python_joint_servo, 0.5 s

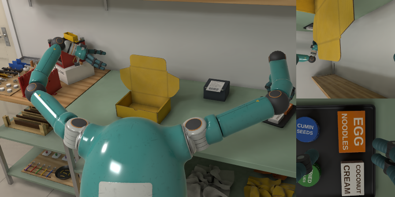R joints 128 105 -90 71 -89 82 -64, 540 -642 101, 27 -23 -94, -53 -85 5, 72, tips 0 -45 145, 12 43 147, -12 44 147. L joints 118 82 -57 66 -36 80 30, 620 240 271, 22 -86 -46, 98 20 9, 126, tips 0 75 145, 12 -74 146, -12 -73 146. Torso joints 327. Base. Camera -953 -219 942, 86 13 -49, 11 -99 -7
right.servo_j([2.236, 1.831, -1.578, 1.244, -1.552, 1.437, -1.120])
right.gripper.move(0.072)
right.move_thumb(0.000, -0.045, 0.145)
right.move_index(0.012, 0.043, 0.147)
right.move_middle(-0.012, 0.044, 0.147)
left.servo_j([2.056, 1.428, -0.994, 1.155, -0.621, 1.389, 0.526])
left.gripper.move(0.126)
left.move_thumb(0.000, 0.075, 0.145)
left.move_index(0.012, -0.074, 0.146)
left.move_middle(-0.012, -0.073, 0.146)
torso.move(0.327)
base.move(0.000, 0.000, 0.000)

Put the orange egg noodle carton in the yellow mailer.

right.servo_j([2.206, 1.770, -1.586, 1.068, -1.543, 1.413, -1.225])
right.move_index(0.012, 0.044, 0.147)
left.move_middle(-0.012, -0.074, 0.146)
